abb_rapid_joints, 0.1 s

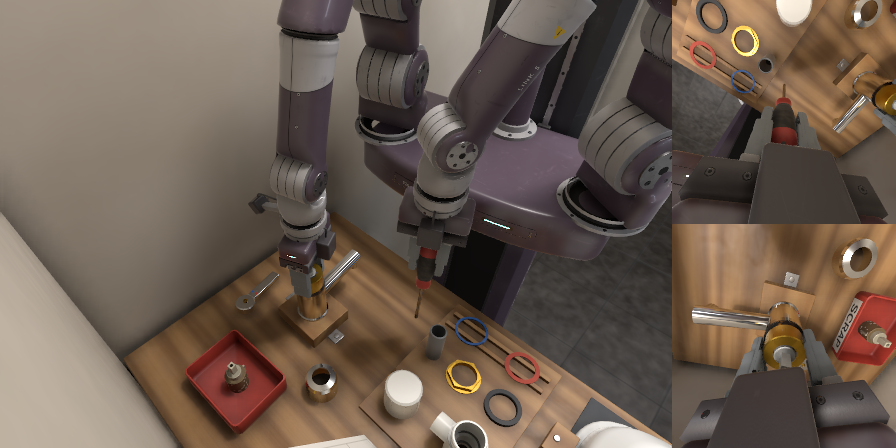R joints -6 13 37 114 -1 15 -98, 350 -159 126, 1 -1 -100, 96 27 1, 47. L joints -41 -3 34 119 0 29 59, 265 12 206, 1 0 -100, 30 -96 0, 29. Torso joints 749. Base. Camera 681 169 725, -55 -44 -71, -60 80 -3
T_ROB_R: MoveAbsJ [-6.1,13.5,36.9,113.8,-1.3,15.4,-98.4], vmax, fine, tool0;
T_ROB_R: g_MoveTo 47.3;
T_ROB_L: MoveAbsJ [-41.1,-2.7,34.4,118.7,-0.5,29.3,58.8], vmax, fine, tool0;
T_ROB_L: g_MoveTo 28.9;
Set_torso [748.8];
Set_base [0.0,0.0,0.0];

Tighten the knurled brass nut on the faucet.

T_ROB_R: MoveAbsJ [-6.1,13.0,37.2,114.1,-1.1,14.8,-69.7], vmax, fine, tool0;
T_ROB_R: g_MoveTo 37.3;
T_ROB_L: MoveAbsJ [-41.2,-2.7,34.3,118.8,-0.5,29.4,58.8], vmax, fine, tool0;
T_ROB_L: g_MoveTo 0.0;
Set_base [-0.1,-0.1,0.0];
